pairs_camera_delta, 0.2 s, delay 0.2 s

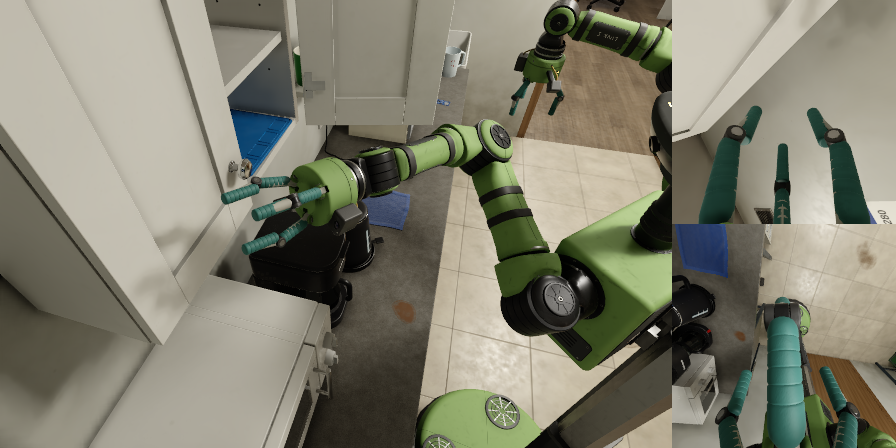R 511 -307 1051, 2 69 73, 88 -36 31, 102. L -102 -5 458, -71 32 -62, 2 89 45, 60. Camera 1966, -2 -69 -73

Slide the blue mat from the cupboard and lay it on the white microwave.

R: position x=+0 y=+0 z=+0 | L: position x=+3 y=-15 z=+9 rotation rx=-9.3 ry=+4.3 rz=-3.8
